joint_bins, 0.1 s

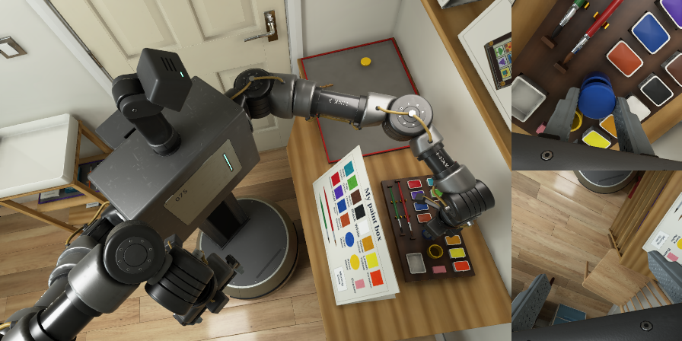R joints 143 26 -91 121 -83 52 -172, 354 -155 490, 0 0 -100, 0 100 0, 110. L joints 88 31 -110 57 -72 10 104, 628 380 83, -1 0 -100, 23 97 0, 40. Torso joints 791. Base. Camera 533 -77 1178, -39 21 -90, 73 67 -16

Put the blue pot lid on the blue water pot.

128 129 128 128 128 128 128 255 128 128 128 128 128 128 129 78 128 128 128 128
